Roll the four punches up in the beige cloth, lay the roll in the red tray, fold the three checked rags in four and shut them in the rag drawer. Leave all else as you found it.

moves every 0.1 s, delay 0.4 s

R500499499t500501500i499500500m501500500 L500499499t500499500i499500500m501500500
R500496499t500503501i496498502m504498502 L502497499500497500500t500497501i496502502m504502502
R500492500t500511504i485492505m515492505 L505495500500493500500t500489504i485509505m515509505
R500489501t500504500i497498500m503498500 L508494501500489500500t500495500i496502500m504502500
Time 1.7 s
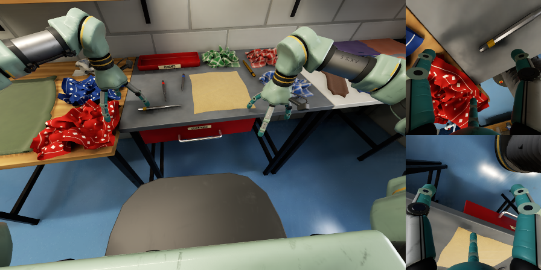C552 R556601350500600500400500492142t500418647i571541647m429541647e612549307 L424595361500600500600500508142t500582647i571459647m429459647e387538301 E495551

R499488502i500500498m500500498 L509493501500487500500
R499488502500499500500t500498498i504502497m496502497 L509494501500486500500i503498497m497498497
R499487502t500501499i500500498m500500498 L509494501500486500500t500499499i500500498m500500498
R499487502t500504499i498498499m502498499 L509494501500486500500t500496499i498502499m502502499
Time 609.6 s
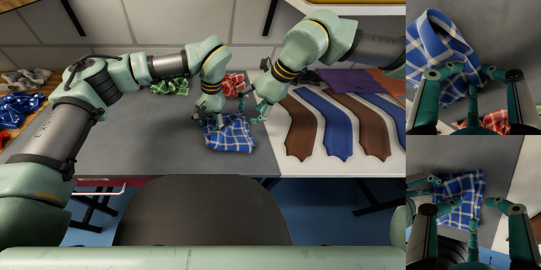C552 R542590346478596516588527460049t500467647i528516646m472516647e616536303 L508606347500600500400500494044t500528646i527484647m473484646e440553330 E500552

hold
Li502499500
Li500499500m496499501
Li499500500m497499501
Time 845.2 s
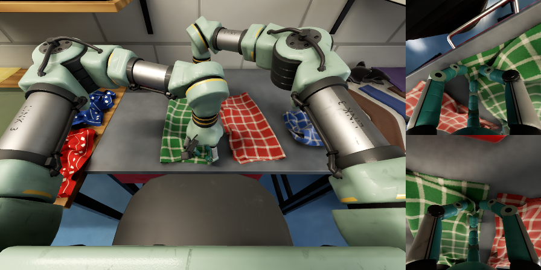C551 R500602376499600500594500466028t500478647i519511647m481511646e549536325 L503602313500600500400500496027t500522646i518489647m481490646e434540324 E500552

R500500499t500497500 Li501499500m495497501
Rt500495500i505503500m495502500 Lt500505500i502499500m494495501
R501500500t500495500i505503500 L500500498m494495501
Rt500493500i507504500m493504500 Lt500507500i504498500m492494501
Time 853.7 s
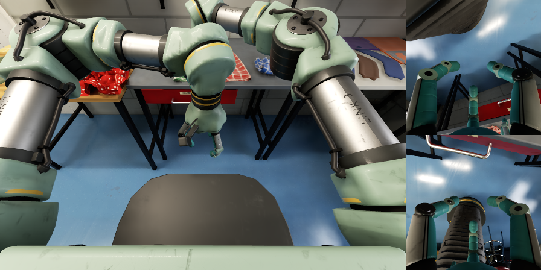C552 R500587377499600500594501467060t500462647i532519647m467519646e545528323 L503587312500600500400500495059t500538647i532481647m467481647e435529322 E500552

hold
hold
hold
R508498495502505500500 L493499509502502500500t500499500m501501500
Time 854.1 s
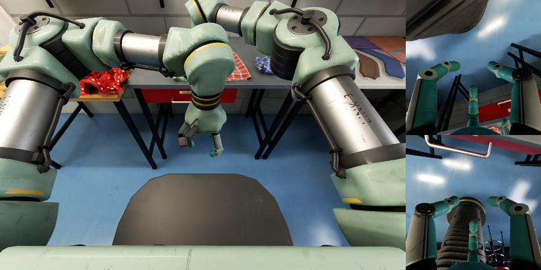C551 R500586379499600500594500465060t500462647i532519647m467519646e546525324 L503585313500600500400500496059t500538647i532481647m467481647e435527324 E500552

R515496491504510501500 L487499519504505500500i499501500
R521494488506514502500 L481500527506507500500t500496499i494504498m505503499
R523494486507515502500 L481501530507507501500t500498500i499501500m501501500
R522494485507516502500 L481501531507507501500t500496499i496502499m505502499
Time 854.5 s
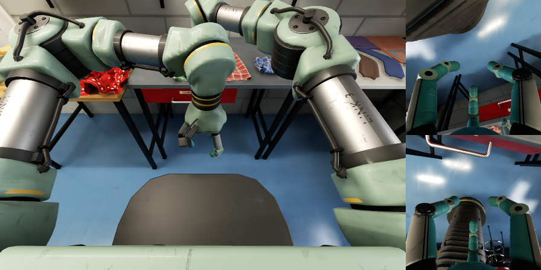C551 R501585379499600500594500465060t500462647i532519647m467519646e547525324 L503585313500600500400500497059t500538647i532481647m467481647e434527325 E500552

R522494485507516502500 L481502531507507501500t500501500i501499500m501500500
R520495485506515503500 L482502531507508501500t500500501i501499500m500499500
R520495484506515503500 L483503531507508501500i501500500m500500501
R519495484506515503500 L484503532507507501500t500499500i501500500m499500500
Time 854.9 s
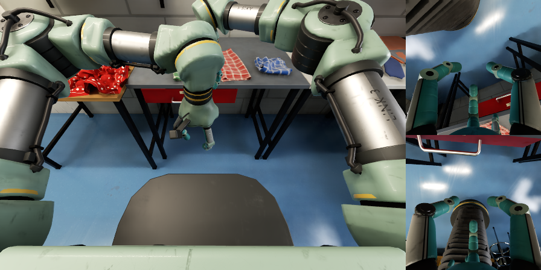C551 R507584376498600507588504452060t500462647i532519647m467519646e562522323 L498585322500600506400500504053t500535646i529483646m470483646e427525323 E500552

R518494483506515503500 L485504532507507501500m500501500
R517494483506515503500 L487504533507507501500t500499500i500500501
R516495483506515503500 L488504532507507501500
R515495482506514503500 L490504533507507501500t500496499i495502499m505503499
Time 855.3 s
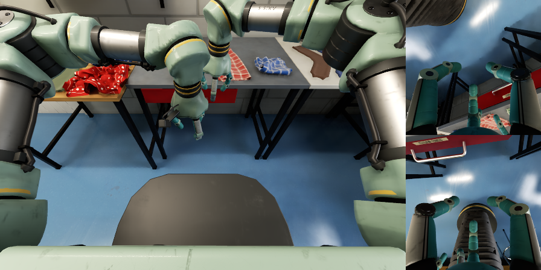C551 R513583371497599514578511438060t500462647i532519647m467519646e574520321 L492587333500599514401498512053t500535647i529483646m471483647e422525321 E500552

R515495482505514503500 L491505533507507502500t500499500i499500500m500499500
R514495481505514503500 L493506533507507502500t500496499i495503499m505502499
R513495481505514504500 L493507533507506502500t500501500i500500501m500500501
R512495480506514504500 L494508534507506502500t500497499i496503499m504503499
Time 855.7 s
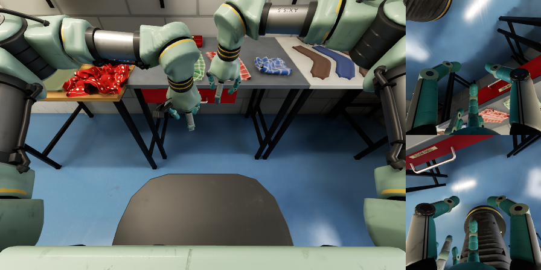C551 R519581366497597522566519427060t500462647i532519647m467519646e583519318 L487588344500598521402496520052t500534647i530483647m471484646e418526320 E500552

R511494480506514504500 L494509534507506502500t500501500i500500501m499500500
R511494479506515504500 L494510534507507502500t500500501i501500500m499499500
R511495478506515505500 L495511535507507502500t500502501i501499500m499499501
R510495477506515505500 L495513535507507502500t500498499i496502498m504502499
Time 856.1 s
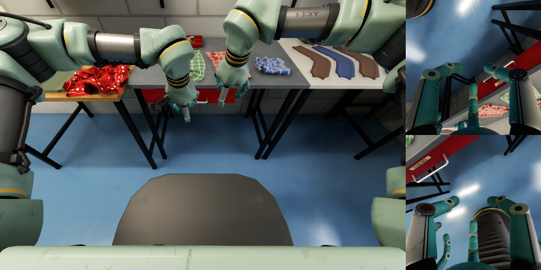C551 R524580361497596529552526419060t500462647i532519647m467519646e590518315 L485590356500596528404492527045t500532646i526485647m474485646e418527320 E500552

R510495476506514505500 L496514535507506502500t500499500i499500500m499500500
R509495475506514505500 L496515536507506503500t500496499i496502499m503502499
R508495475506514505500 L497516536507506503500t500499501i501499501m499499501
R507495474506514506500 L498517536507506503500t500497499i496502499m505502499
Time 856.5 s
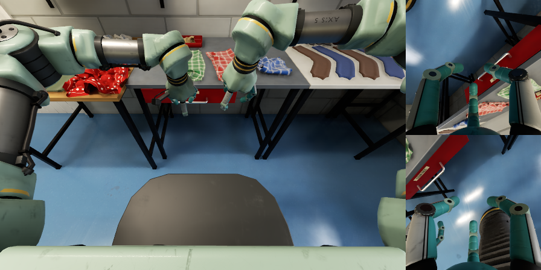C551 R527579354498593536537534413060t500462647i532519647m467519646e596517312 L483594368500594535406488533046t500532647i526485646m474485646e418531321 E500552

R507495474506515506500 L499517537507506503500t500500501i501499501m500500501
R506495474506515506500 L500518537507506503500
R505495475506514506500 L500517535507506503500m498499501
R503496481504510504500 L500513524
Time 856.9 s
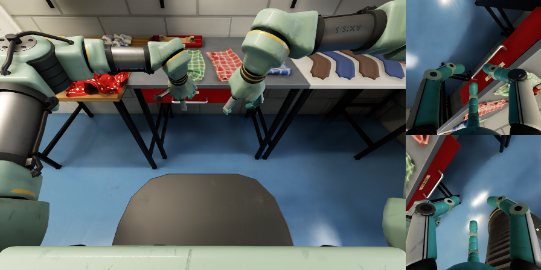C551 R530577347499590543520542412060t500462647i532519647m467519646e600516310 L482600380500591542410482539041t500529646i524486646m475486646e421536323 E500552

L500506513i501500500
hold
hold
L500499499501500500500
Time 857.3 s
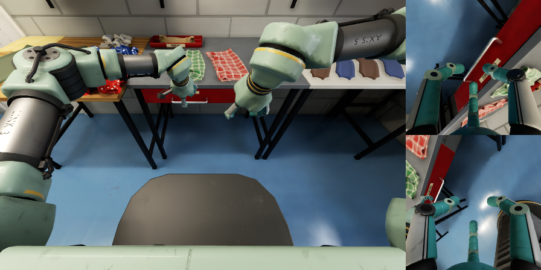C551 R532576339500587549503549413060t500462647i532519647m467519646e602516308 L482606392500588548413476543041t500529647i524486647m476486647e425542325 E500552

hold
hold
hold
hold
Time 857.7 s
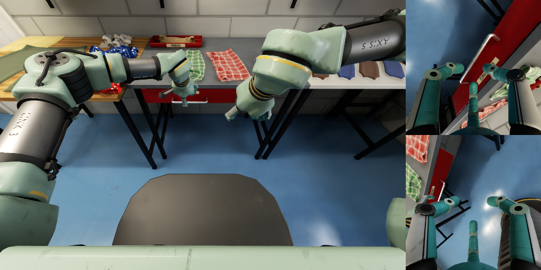C551 R532576337500587550499550413060t500462647i532519647m467519646e602515308 L482607395500587549414475544041t500529647i525486647m475486647e426542325 E500552

hold
R499498499
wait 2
L500499500
L500501501
L500503502
L500505503
L500505503
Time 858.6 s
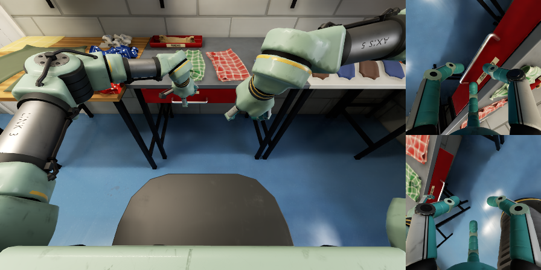C551 R532576337500587550499550413060t500462647i532519647m467519646e601515308 L482607395500587550414475544041t500529647i525486647m475486647e425543325 E500552

L500505503t500499500e505503501
L500505502
L500505503
L500505503
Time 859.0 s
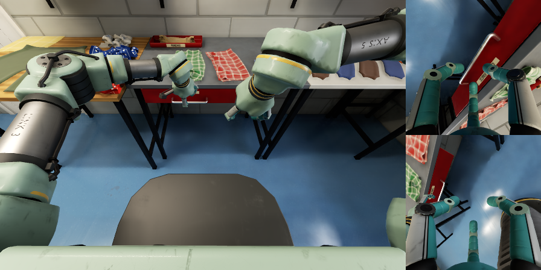C551 R532576337500587550499550413060t500462647i532519647m467519646e601515308 L482608396500587550414475544041t500529647i525486647m475486647e426544325 E500552

L499505503
L499505503
L499505503
L500505503
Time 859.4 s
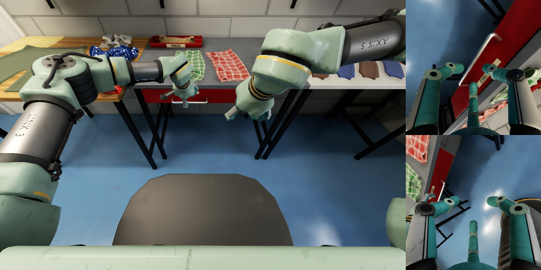C551 R532576337500587550499550413060t500462647i532519647m467519646e601515308 L482611397500587550414475544041t500528647i525486647m475486647e428545326 E500552

L500505503
L501505503
L500505503
L500505502i499501500m501500500
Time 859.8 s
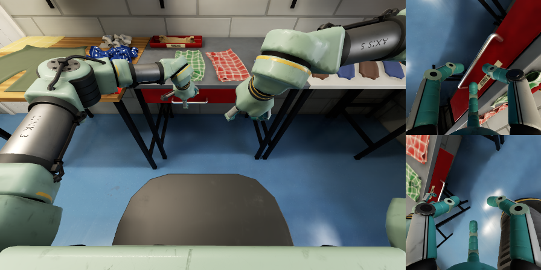C551 R532576337500587550499550413060t500462647i532519647m467519646e601515308 L482613398500587550414475544041t500528647i525486647m475486647e428546326 E500552

L500505502
L500505503
L500505503
L500505503
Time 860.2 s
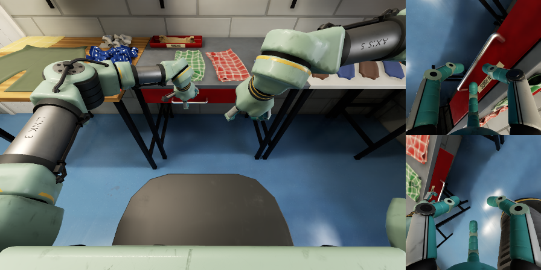C551 R532576337500587550499550413060t500462647i532519647m467519646e601515308 L483615400500587550414475544041t500528647i525486647m475486647e430548326 E500552

L500505503
L500505503
L500505503
L500505503
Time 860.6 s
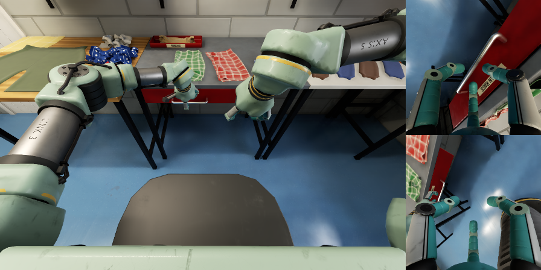C551 R532576337500587550499550413060t500462647i532519647m467519646e601515308 L483617401500587550414475544039t500528647i524486647m476486647e431550326 E500552

L500505503
L500505502
L500505502t500499500m500501500
L499505503
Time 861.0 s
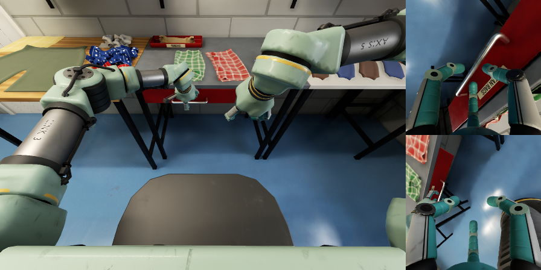C551 R532576337500587550499550413060t500462647i532519647m467519646e601515308 L483619402500587550414475544039t500528647i524486647m476486647e432552327 E500552

L500505503
L500504503
L500504503
L500505502
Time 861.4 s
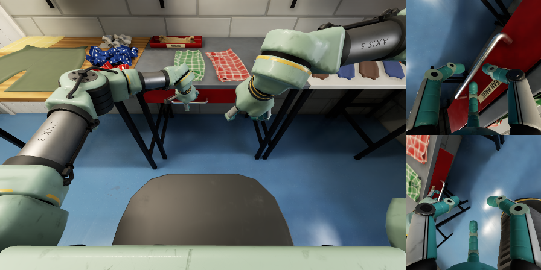C551 R532576337500587550499550413060t500462647i532519647m467519646e601515308 L483622403500587550414475544039t500527647i524486647m476486647e433553327 E500552

hold
hold
L500499500
R499499499
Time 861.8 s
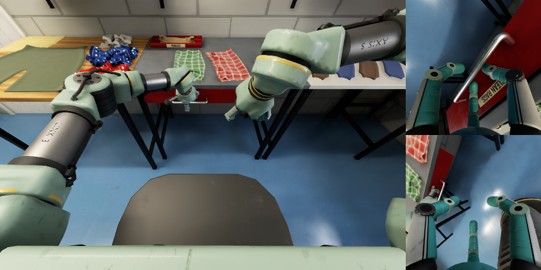C551 R532576337500587550499550413060t500462647i532519647m467519646e601515308 L483623405500587550414475544038t500527647i524486647m476487647e435555327 E500552

hold
hold
Lt500494500i496502500m504502500
hold
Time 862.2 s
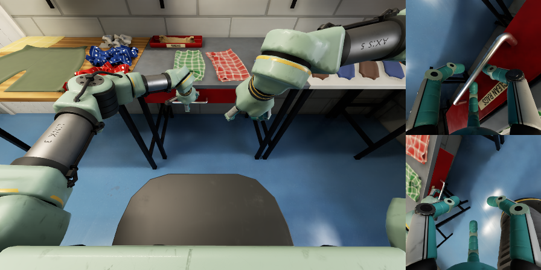C551 R532576337500587550499550413060t500462647i532519647m467519646e601515308 L483625405500587550414475544038t500527647i524486647m476487647e435556327 E500552

Lt500494500i496502500m504502500
Lt500494500i496502500m504502500
Lt500494500i496502500m504502500
Lt500494499i496503500m504502500
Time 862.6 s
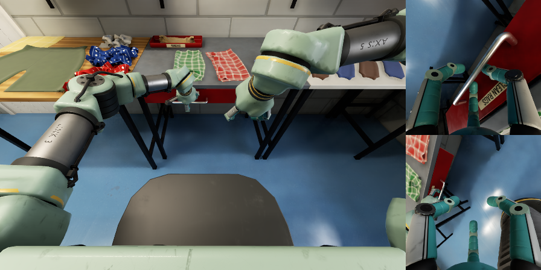C551 R532576337500587550499550413060t500462647i532519647m467519646e601515308 L483625405500587550414475544032t500523647i522488647m479488647e435556327 E500552

Lt500493499i496503500m504502500
Lt500493499i496503500m505503500
Lt500493499i495502500m505503500
Lt500493499i495502500m505503500
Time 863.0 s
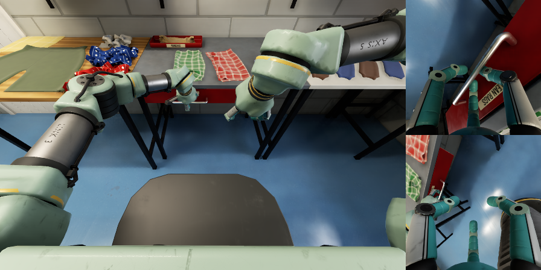C551 R532576337500587550499550413060t500462647i532519647m467519646e601515308 L483624406500587550414475544023t500518648i517490647m483490647e435556327 E500552

Lt500492499i495502500m506503500
Lt500492499i495503500m506503500
Lt500491498i499501499m507503499
Lm507503499
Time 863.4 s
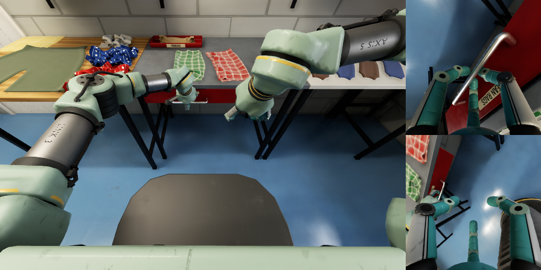C551 R532576337500587550499550413060t500462647i532519647m467519646e601515308 L483624406500587550414475544013t500514648i512493647m487493647e435556327 E500552

Lt500489494i490506494m511505494
Lt500481489i479513487m520511486
Lt500474483i470518477m528515476
Lt500475483i471517477
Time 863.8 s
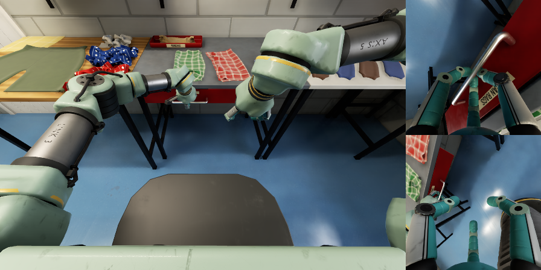C551 R532576337500587550499550413060t500462647i532519647m467519646e601515308 L483624406500587550414475544006t500511649i511493647m491496648e435555327 E500552

L501497495t500476484
hold
hold
hold
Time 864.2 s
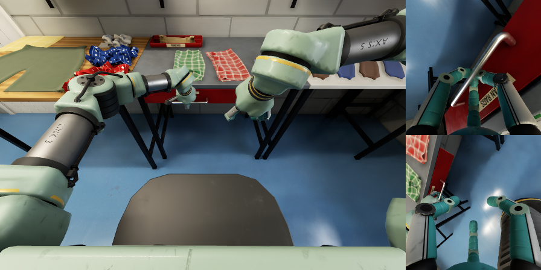C551 R532576337500587550499550413060t500462647i532519647m467519646e601515308 L483625406500587550414475544000t500507646i507496646m496498645e435556326 E500552

hold
L501496494
L501496492
L501496490
L501496489
L501496490
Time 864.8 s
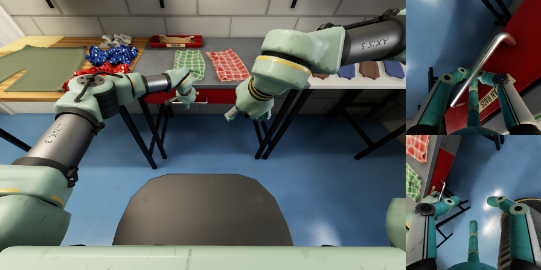C551 R532576337500587550499550413060t500462647i532519647m467519646e601515308 L483625405500587550414475544000t500507646i506496645m496498645e435556326 E500552

L501496490
L501496490
L501496490
L501495490
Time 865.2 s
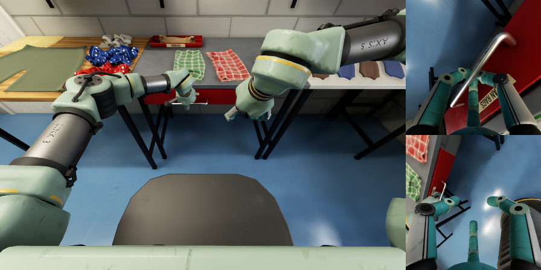C551 R532576337500587550499550413060t500462647i532519647m467519646e601515308 L483625403500587550414475544000t500506646i506496645m496497645e433555326 E500552

L501496490
L501496490
L501496490
L501496490
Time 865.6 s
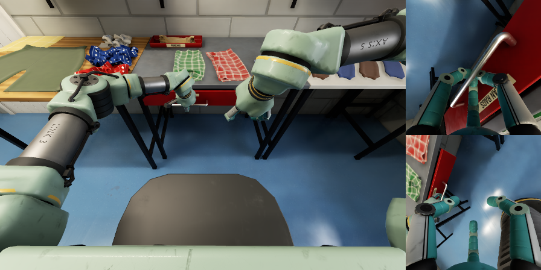C551 R532576337500587550499550413060t500462647i532519647m467519646e601515308 L483625401500587550414475544000t500506646i506496645m496497645e431555326 E500552

L501496490
L501495490
L501495490
L501496490
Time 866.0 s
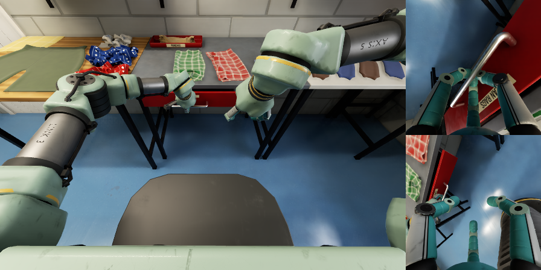C551 R532576337500587550499550413060t500462647i532519647m467519646e601515308 L483625398500587550414475544000t500506646i506496645m496497645e430554326 E500552

L501496490
L501496489
L501495490
L501495490
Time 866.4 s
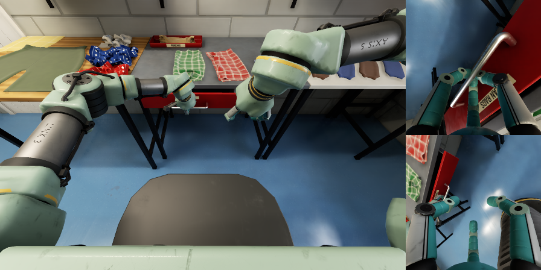C551 R532576337500587550499550413060t500462647i532519647m467519646e601515308 L483625396500587550414475544000t500506646i506496645m496497645e428554325 E500552

L501495490
L501496490
L501496490
L501495490
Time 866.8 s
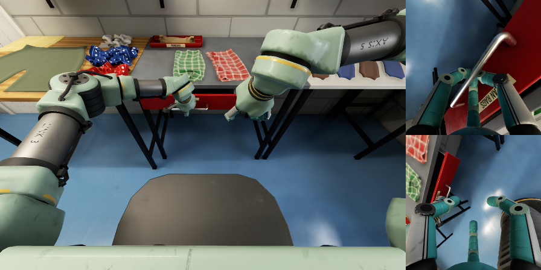C551 R532576337500587550499550413060t500462647i532519647m467519646e601515308 L483625393500587550414475544000t500506646i506496645m496497645e427554325 E500552

L501495490
L501495490
L501496490
L501496490
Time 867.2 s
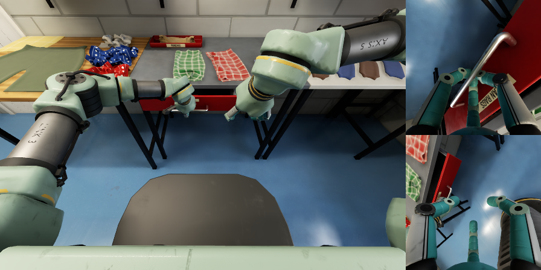C551 R532576337500587550499550413060t500462647i532519647m467519646e601515308 L483625391500587550414475544000t500506646i506496645m496497645e425553325 E500552

L501496490
L501495490
L501495490
L501496490
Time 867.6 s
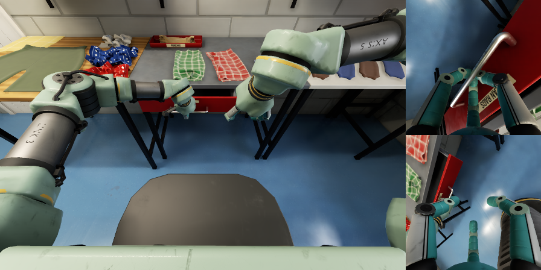C551 R532576337500587550499550413060t500462647i532519647m467519646e601515308 L483625388500587550414475544000t500506646i506496645m496497645e424553324 E500552

L501496490
L501496490
L501495490
L501495490
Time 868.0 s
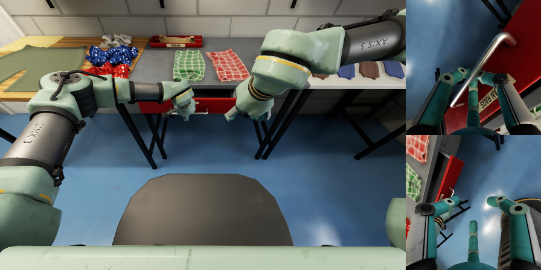C551 R532576337500587550499550413060t500462647i532519647m467519646e601515308 L482625386500587550414475544000t500506646i506496645m496497645e423553324 E500552

L501496490
L501496490
L501496490
L501495490
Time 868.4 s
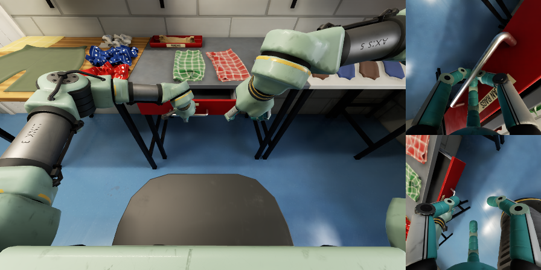C551 R532576337500587550499550413060t500462647i532519647m467519646e601515308 L482625383500587550414475544000t500506646i506496645m496497645e422552324 E500552

L501495490
L501496490
L501496490
L501496490
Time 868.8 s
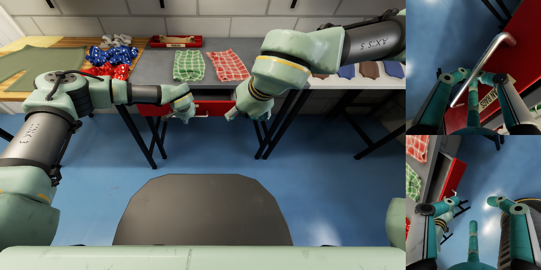C551 R532576337500587550499550413060t500462647i532519647m467519646e601515308 L482625381500587550414475544000t500506646i506496645m496497645e421552324 E500552

L501495490
L501495490
L501496490
L501496490
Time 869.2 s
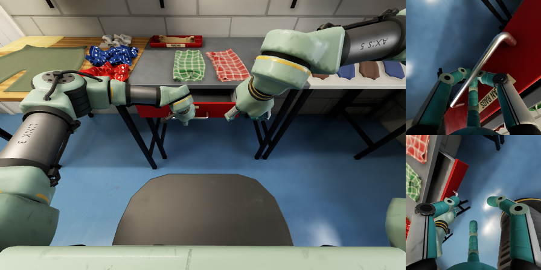C551 R532576337500587550499550413060t500462647i532519647m467519646e601515308 L482625378500587550414475544000t500506646i506496645m496497645e420552323 E500552

L501496490
L501495490
L501495490
L501496490
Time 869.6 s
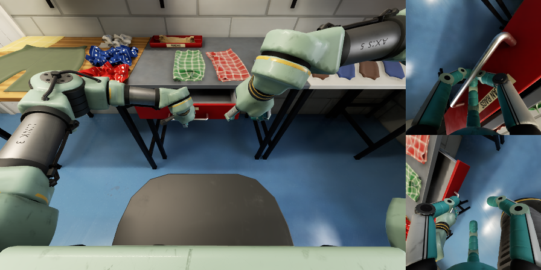C551 R532576337500587550499550413060t500462647i532519647m467519646e601515308 L482625376500587550414475544000t500506646i506496645m496497645e420552323 E500552

L501496491
L501496490
L501495490
L501495490
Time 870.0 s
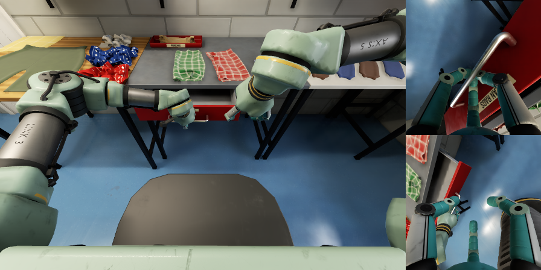C551 R532576337500587550499550413060t500462647i532519647m467519646e601515308 L482625373500587550414475544000t500506646i506496645m496497645e419552323 E500552

L501496490
L501496490
L501496490
L501495490
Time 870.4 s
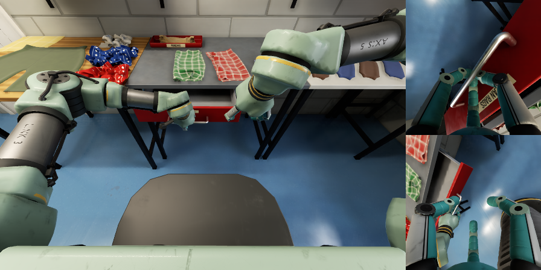C551 R532576337500587550499550413060t500462647i532519647m467519646e601515308 L482625371500587550414475544000t500506646i506496645m496497645e418552323 E500552

L501495490
L501496490
L501496490
L501496490
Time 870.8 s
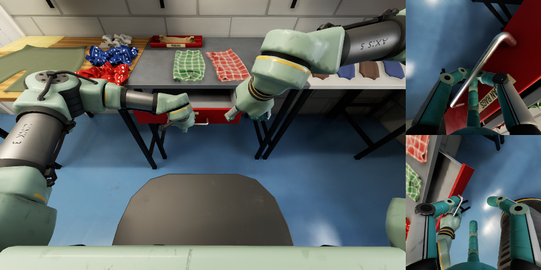C551 R532576337500587550499550413060t500462647i532519647m467519646e601515308 L482625368500587550414475544000t500506646i506496645m496497645e418551323 E500552

L501495490
L501495491
L501496490
L501496490
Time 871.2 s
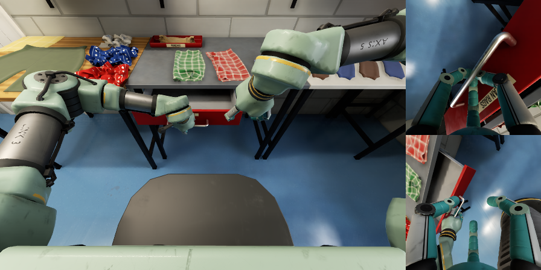C551 R532576337500587550499550413060t500462647i532519647m467519646e601515308 L482625366500587550414475544000t500506646i506496645m496497645e417551322 E500552

L501496490
L501495490
L501495490
L501495490
